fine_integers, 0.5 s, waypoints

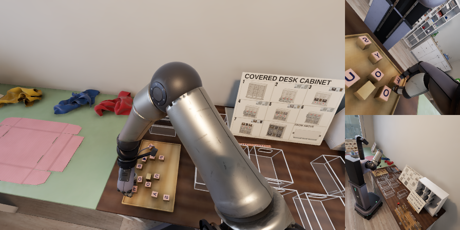R 308 62 31, -3 2 -100, -88 47 3, 9, tips 13 24 104, 13 54 105, 5 37 59, -8 34 52. Base. Head -20 49. Camera 124 -27 611, 62 -22 -76, -34 -94 0
30802,6164,3057,16126,-26758,-446,851,1300,2421,10434,1344,5402,10538,540,3662,5907,-826,3400,5236,0,0,0,-3488,8556

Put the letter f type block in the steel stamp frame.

31617,5108,11592,14747,-27557,-499,0,1371,3427,10180,1458,4327,10241,545,3674,5391,-825,3402,4942,-53,-13,3,-3464,8549
